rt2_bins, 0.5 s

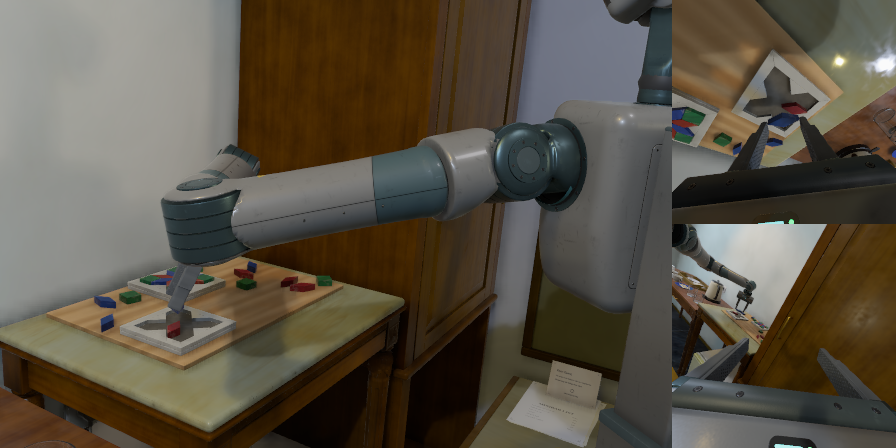R 457 -269 304, 35 93 -7, 88 -30 37, 128. L 411 674 81, 1 41 -91, -100 3 0, 58. Base. Camera -722 767 509, 92 -32 -24, -31 -95 6

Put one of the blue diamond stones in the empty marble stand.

0 128 128 128 128 128 128 0 112 117 117 128 129 183 159 128 128 128
